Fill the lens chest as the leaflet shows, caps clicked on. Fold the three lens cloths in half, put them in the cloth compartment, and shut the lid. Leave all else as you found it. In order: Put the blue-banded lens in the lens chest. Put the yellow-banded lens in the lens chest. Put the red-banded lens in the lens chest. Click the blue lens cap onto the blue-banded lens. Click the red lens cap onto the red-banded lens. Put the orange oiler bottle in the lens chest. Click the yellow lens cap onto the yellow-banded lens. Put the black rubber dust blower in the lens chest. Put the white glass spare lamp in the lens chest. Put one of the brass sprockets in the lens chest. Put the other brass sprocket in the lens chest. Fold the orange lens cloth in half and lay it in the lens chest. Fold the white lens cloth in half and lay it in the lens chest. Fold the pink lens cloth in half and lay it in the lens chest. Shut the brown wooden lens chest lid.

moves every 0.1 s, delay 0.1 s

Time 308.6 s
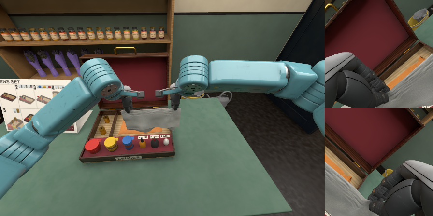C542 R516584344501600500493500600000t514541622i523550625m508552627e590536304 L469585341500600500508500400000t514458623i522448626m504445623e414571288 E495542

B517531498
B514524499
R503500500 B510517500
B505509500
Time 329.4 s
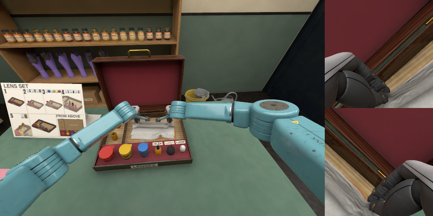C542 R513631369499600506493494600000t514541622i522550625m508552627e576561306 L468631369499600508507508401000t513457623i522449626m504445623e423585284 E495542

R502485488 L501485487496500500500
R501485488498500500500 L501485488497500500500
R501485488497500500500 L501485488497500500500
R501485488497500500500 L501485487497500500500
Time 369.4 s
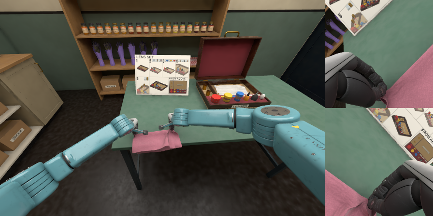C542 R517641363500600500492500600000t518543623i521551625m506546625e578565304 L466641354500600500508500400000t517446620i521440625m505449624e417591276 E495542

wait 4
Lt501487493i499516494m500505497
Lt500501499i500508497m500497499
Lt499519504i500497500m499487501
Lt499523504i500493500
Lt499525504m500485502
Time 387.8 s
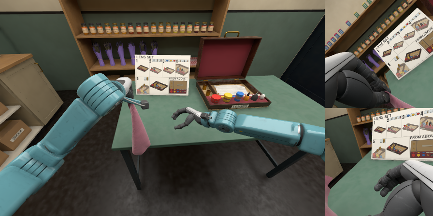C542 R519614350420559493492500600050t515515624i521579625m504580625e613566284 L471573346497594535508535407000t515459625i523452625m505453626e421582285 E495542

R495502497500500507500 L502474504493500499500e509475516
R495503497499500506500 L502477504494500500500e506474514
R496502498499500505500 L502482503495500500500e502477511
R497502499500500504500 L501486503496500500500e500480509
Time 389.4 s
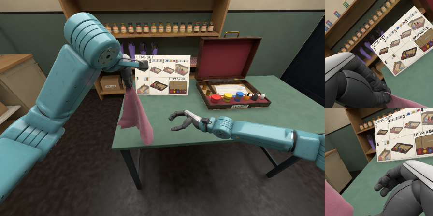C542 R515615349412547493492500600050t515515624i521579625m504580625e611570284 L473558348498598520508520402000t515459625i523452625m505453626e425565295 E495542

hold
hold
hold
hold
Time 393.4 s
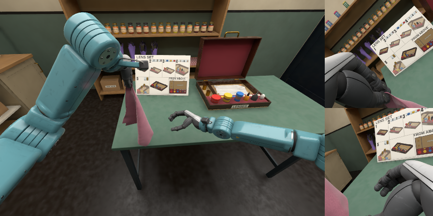C542 R515615349412547493492500600050t515515624i521579625m504580625e611570284 L473558348498598520508520402000t515459625i523452625m505453626e425565295 E495542

L500500501499500503500e496491502
L500500501498500505500e494483504
L499500501497499508500e495479505
L498500501495499511500e499476505
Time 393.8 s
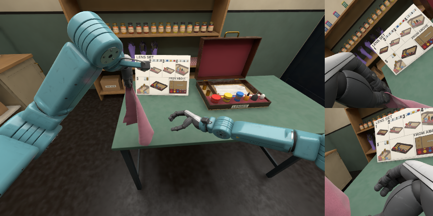C542 R515615349412547493492500600050t515515624i521579625m504580625e611570283 L472558348493598519507519402000t515459625i523452625m505453626e423559296 E495542

L498500502494499514500e500469506
L498500502494499516500e499463505
L497500502494499517500e502460504
L497500502493499518500e507461503
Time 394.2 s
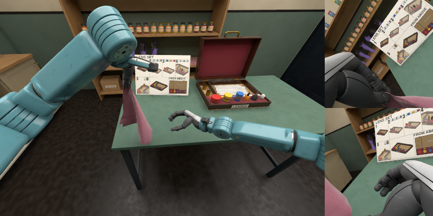C542 R515615349412547493492500600050t515515624i521579625m504580625e611570283 L471558348472595511505512401000t515459625i523452625m505453626e423544298 E495542

L498501502493499518500e511464502
L498501502493499518500e516470502
L497501502493499518500e518473501
L497501502493499518500e519476500
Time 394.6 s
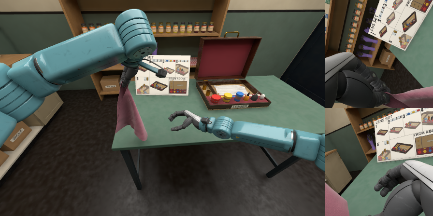C542 R515615349412547493492500600050t515515624i521579625m504580625e611570284 L469559349450587502505505400000t515459625i523452625m505453626e427534299 E495542

L497501502493499517500e519478499
L497502502494499516500e520483498
L497502502494499515500
L498502501495499513500e517489498
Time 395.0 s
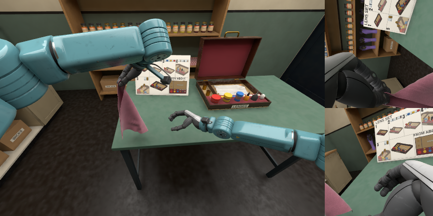C542 R515615349412547493492500600050t515515624i521579625m504580625e611570283 L466558349430571493506497400000t515459625i523452625m505453626e436525298 E495542

R500500500 L499501501496500510500e514487497
L499500500498500507500
L499501500499500504500e505494498
hold
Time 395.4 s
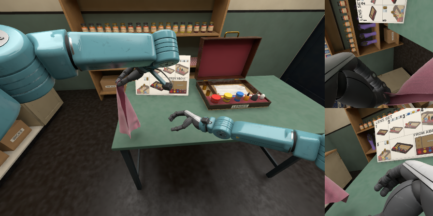C542 R515615349412547493492500600050t515515624i521579625m504580625e611570283 L465558349419558489508492401000t515459625i523452625m505453626e442520298 E495542

hold
hold
hold
hold
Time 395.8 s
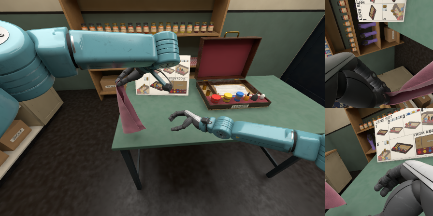C542 R515615349412547493492500600050t515515624i521579625m504580625e611570283 L465559350419557489508492401000t515459625i523452625m505453626e442520297 E495542

hold
hold
hold
hold
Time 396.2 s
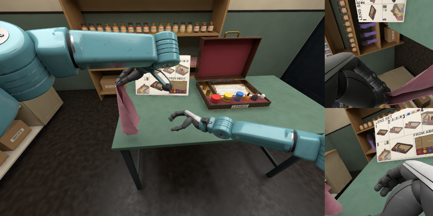C542 R515615349412547493492500600050t515515624i521579625m504580625e611570283 L465559350419558489508492401000t515459625i523452625m505453626e442520297 E495542

hold
hold
hold
hold
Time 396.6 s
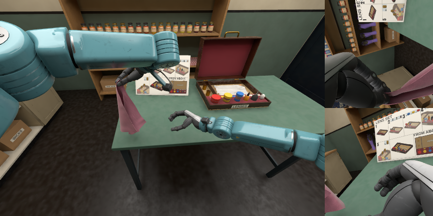C542 R515615349412547493492500600050t515515624i521579625m504580625e611570283 L465559350419558489508492401000t515459625i523452625m505453626e442520297 E495542

hold
hold
hold
hold
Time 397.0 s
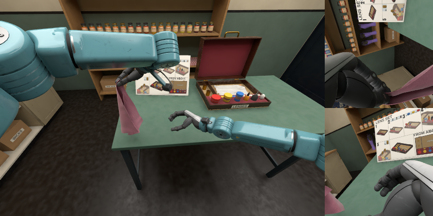C542 R515615349412547493492500600050t515515624i521579625m504580625e611570283 L465559350419558489508492401000t515459625i523452625m505453626e442520297 E495542

hold
hold
hold
hold
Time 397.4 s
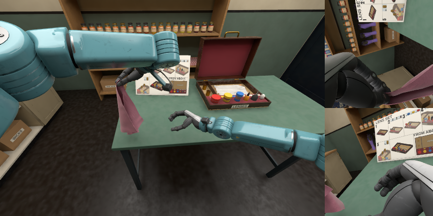C542 R515615349412547493492500600050t515515624i521579625m504580625e611570283 L465559350419558489508492401000t515459625i523452625m505453626e442520297 E495542

hold
hold
hold
hold
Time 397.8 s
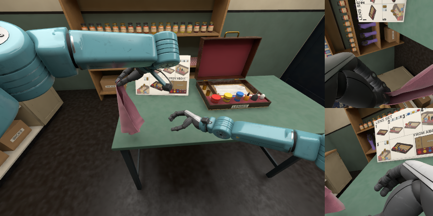C542 R515615349412547493492500600050t515515624i521579625m504580625e611570283 L465559350419558489508492401000t515459625i523452625m505453626e442520297 E495542

hold
hold
hold
hold
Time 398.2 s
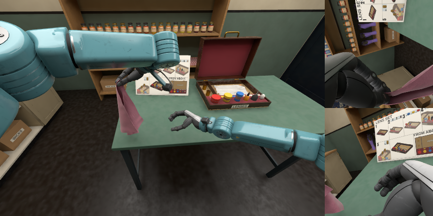C542 R515615349412547493492500600050t515515624i521579625m504580625e611570283 L465559350419558489508492401000t515459625i523452625m505453626e442520297 E495542

hold
hold
hold
hold
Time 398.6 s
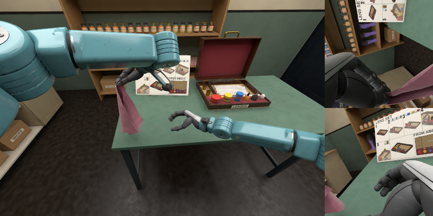C542 R515615349412547493492500600050t515515624i521579625m504580625e611570283 L465559350419558489508492401000t515459625i523452625m505453626e442520297 E495542

hold
hold
hold
R499500500500499500500t500506500i500495500m500495500
R497499501500498501500
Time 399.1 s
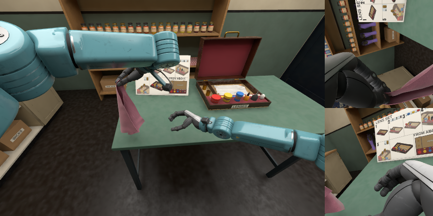C542 R515615349412547493492500600050t515515624i521579625m504579625e611570283 L465559350419558489508492401000t515459625i523452625m505453626e442520297 E495542

R494498502500497502500i500495500m500495500
R492498502499496502500t500504500i500498500m500499500
R489497503499494502500t501510498i500495499m500498499
R487495504499492502500t500499500i500499500m500499500
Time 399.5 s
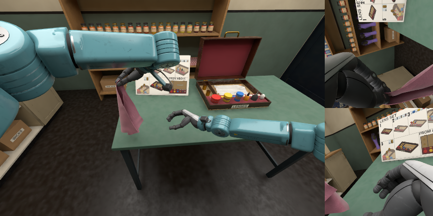C542 R512614349411545488487500599038t515521624i521574625m504574625e609565288 L465559350419557489508492401000t515459625i523452625m505453626e442520297 E495542

R485495504499491502500t500497500
R484495504499490502500
R483495504499490503500
R482495505498490503500
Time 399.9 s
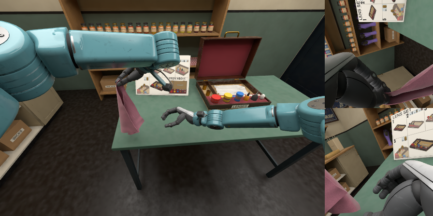C542 R505612351412541474472500596037t515521624i521573625m504573625e597552300 L465559350419557489508492401000t515459625i523452625m505453626e442520297 E495542

R482495505498490503500
R482495504499490503500
R483495504499490503500
R483495504499490503500
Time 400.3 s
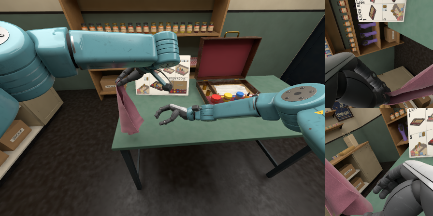C542 R498609352416536460458501591038t515520624i521573625m504573625e584550306 L465559350419558489508492401000t515459625i523452625m505453626e442520297 E495542

R482496503499490503500
R482498501499491503500
R483499499499492503500
R484500497499494502500
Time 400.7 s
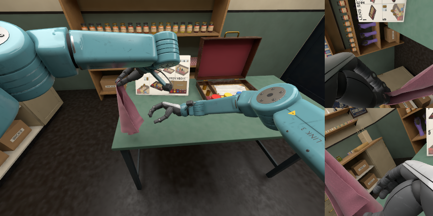C542 R492608352420532450447500585038t515520624i521573625m504573625e575552308 L465559350419558489508492401000t515459625i523452625m505453626e442520297 E495542

R484501496499496501500
R485502495
R486503494
R488503493
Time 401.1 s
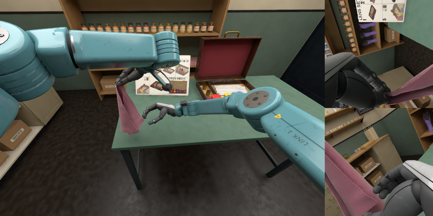C542 R485609350422531445443500582038t515520624i521573625m504573625e568555308 L465559350419558489508492401000t515459625i523452625m505453626e442520297 E495542

R490503493
R492503495e502505499
R494502496
R497502498
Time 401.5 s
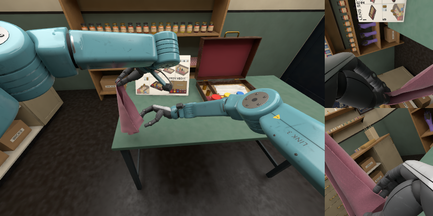C542 R481610348422531445443500582038t515520624i521573625m504573625e568557308 L465558350419558489508492401000t515459625i523452625m505453626e442520297 E495542

hold
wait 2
R499500500t500502500i500499500
R497501500t500507499i500496499m500498499
R496501501t500504500i500496500m500495500
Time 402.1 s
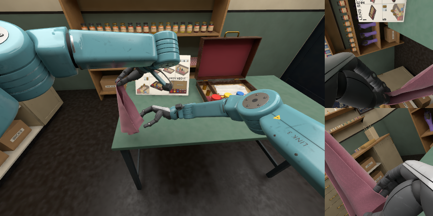C542 R480610348422530445443500582037t515521624i521573625m504573625e567557308 L465558350419558489508492401000t515459625i523452625m505453626e442520297 E495542

R497501501t500503500
R498500500i500500501m500501500
Rt500508498i500495499m500499499
Rt500501500i500499500m500499500
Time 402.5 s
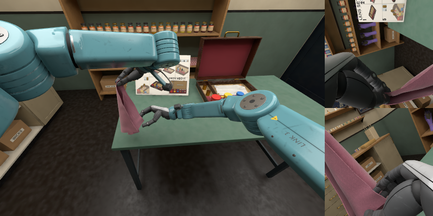C542 R479610348422530445443500582029t515525624i521569625m504570625e566557308 L465558350419558489508492401000t515459625i523452625m505453626e442520297 E495542

Rt500505499i500496499m500497500
Rt500500502i500497501m500497501
Rt500501501m500496500
Rt500502501i500496501m500496501
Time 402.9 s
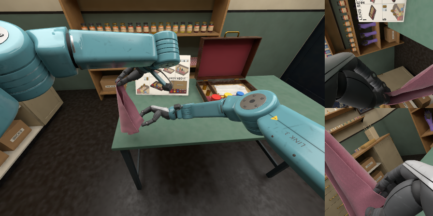C542 R479610348422530445443500582021t515529624i521564626m504566625e566557308 L465558350419558489508492401000t515459625i523452625m505453626e442520297 E495542

Rt500504500i500494500m500495500
Rt500505500i500493500m500495500
Rt500505500i500493500m500494500
Rt500505500i500493500m500495500
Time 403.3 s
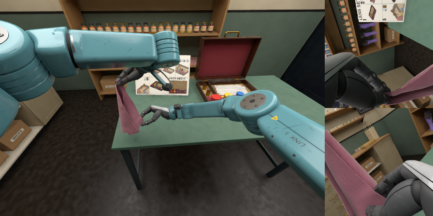C542 R479610348422531445443500582011t515533625i521558626m504561625e566557308 L465558350419558489508492401000t515459625i523452625m505453626e442520297 E495542

Rt500505500i500493499m500495500
Rt500505500i500492499m500495500
Rt500505500i500494499m500495500
Rt499506500m500495500
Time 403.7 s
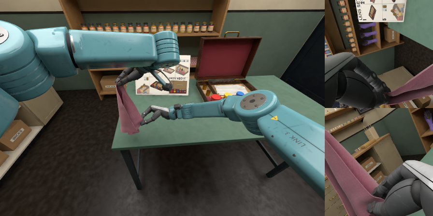C542 R479610348422530445443500582000t516538625i522551626m504555626e566557308 L465558350419558489508492401000t515459625i523452625m505453626e442520297 E495542

Rt499508499m500494499
Rt500504499i499497499m500494500
Rt501509497i499494498m500498499
Rt501516495i498489496m500497498
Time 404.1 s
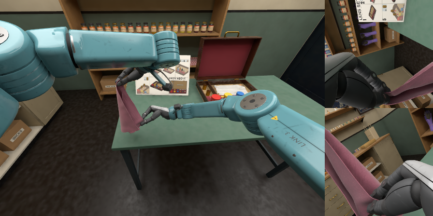C542 R479610348422530445443500582000t515538626i522550626m504550626e566557308 L465558350419558489508492401000t515459625i523452625m505453626e442520297 E495542

Rt502523491i498485494m500495496
Rt502524490i498484493
Rt503524491
hold
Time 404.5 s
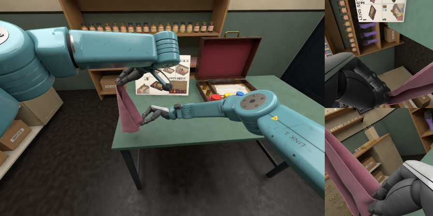C542 R479610348422530445443500582000t513539625i519550626m504549625e566557308 L465558350419558489508492401000t515459625i523452625m505453626e442520297 E495542

hold
hold
hold
hold
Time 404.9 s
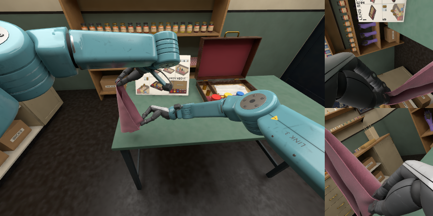C542 R479610348422530445443500582000t513539625i519551626m504549625e566557308 L465558350419558489508492401000t515459625i523452625m505453626e442520297 E495542

hold
hold
hold
hold
hold
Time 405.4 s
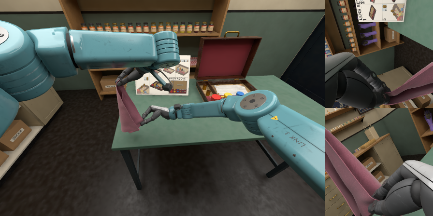C542 R479610348422530445443500582000t513539625i519551626m504549625e566557308 L465558350419558489508492401000t515459625i523452625m505453626e442520297 E495542

hold
hold
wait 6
R501500500501501500500
R502499500501502499500 L500499500e501494498
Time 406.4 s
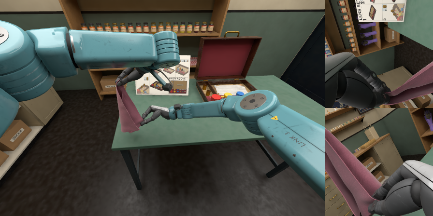C542 R479610348422531445443500582000t513539625i519551626m504549625e566557308 L465558350419558489508492401000t515459625i523452625m505453626e442520297 E495542

R503498500500504499500 L500499500500500499500e499492497
R504497499500505498500 L499498499500500498500e498491497
R505497499501507498500 L498498499500500497500e497493498
R506495499502508497500 L498497499500499497500e496493497
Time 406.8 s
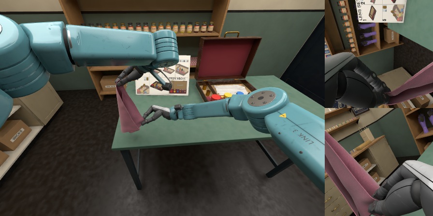C542 R480609348419533451448501585000t513539625i519551626m504549625e570555308 L465558349420559489508492401000t515459625i523452625m505453626e442517297 E495542

R508494498502509496500 L498497499500499496500e496492497
R509493498501510496500 L498497498501500496500e494492497
R508493498501511496500 L498497498501500496500e494494498
R508493498501511496500 L498498498501500496500
